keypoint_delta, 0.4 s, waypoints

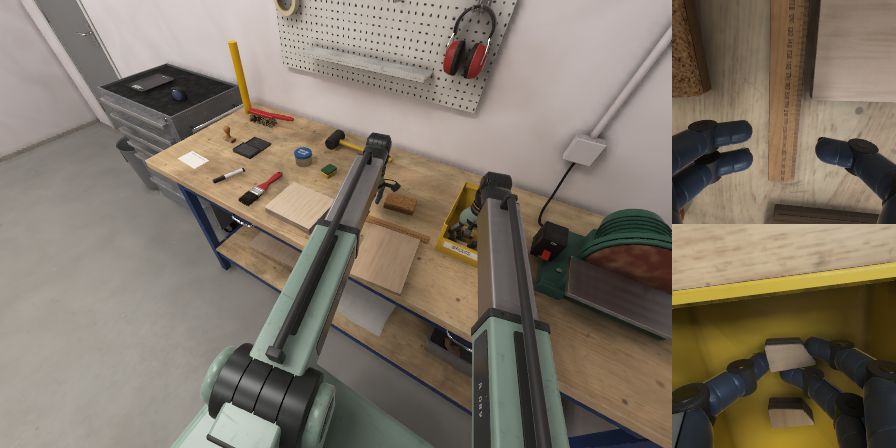R 414 713 563, 0 100 1, -80 0 60, 15, tips 0 -19 145, 12 24 146, -12 3 145. L 119 676 689, 0 100 0, -46 0 -89, 44, tips 0 31 130, 12 -30 131, -12 -30 131. Camera 733, 0 74 67, 100 0 0

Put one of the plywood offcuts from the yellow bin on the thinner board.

R500500500488500509512500491t500508497i500487496m500501500 L501559499497500496502500504t500500500i500500500m500500500
